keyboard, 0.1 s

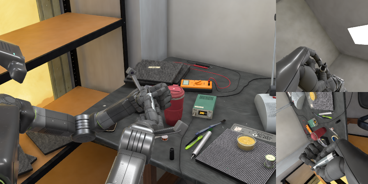R 18 443 777, -6 -35 93, 35 87 35, 8, tips 15 30 124, 25 54 126, 6 53 125, -9 40 58, -21 40 52. L 16 432 782, -30 -24 -92, -88 45 17, 5, tips 18 -33 107, 20 -59 108, 6 -45 63, -10 -43 56, -22 -41 51. Camera 1546, -2 46 89, 100 4 0

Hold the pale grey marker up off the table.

R> x8 index 0 -1 0 ring -1 1 0 L> x1 thumb 0 3 1 index 0 -4 2
